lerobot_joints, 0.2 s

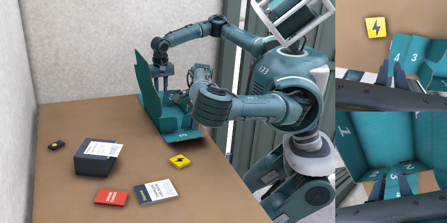R joints 107 40 -111 87 104 -83 -74, 513 -227 87, -3 -2 -100, 88 47 -3, 28. L joints 109 42 -100 129 99 -78 113, 340 108 113, 8 -9 -99, 45 -88 11, 14. Torso joints 317. Base. Camera 273 1229 756, 13 -88 -47, -99 -15 1
{"right_j1.pos": 107.0, "right_j2.pos": 39.9, "right_j3.pos": -111.2, "right_j4.pos": 87.2, "right_j5.pos": 103.8, "right_j6.pos": -82.7, "right_j7.pos": -74.4, "right_grip.pos": 25, "left_j1.pos": 109.3, "left_j2.pos": 42.0, "left_j3.pos": -99.9, "left_j4.pos": 129.4, "left_j5.pos": 98.9, "left_j6.pos": -78.2, "left_j7.pos": 113.4, "left_grip.pos": 13, "t1.pos": 316.7, "forward.pos": 0.0, "left.pos": 0.0, "turn_left.pos": 0.0}

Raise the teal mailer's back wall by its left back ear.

{"right_j1.pos": 106.3, "right_j2.pos": 40.3, "right_j3.pos": -111.4, "right_j4.pos": 87.8, "right_j5.pos": 103.0, "right_j6.pos": -81.3, "right_j7.pos": -74.0, "right_grip.pos": 19, "left_j1.pos": 107.4, "left_j2.pos": 46.1, "left_j3.pos": -101.4, "left_j4.pos": 131.9, "left_j5.pos": 97.1, "left_j6.pos": -77.5, "left_j7.pos": 111.7, "left_grip.pos": 13, "t1.pos": 316.6, "forward.pos": -0.1, "left.pos": -0.1, "turn_left.pos": 0.0}
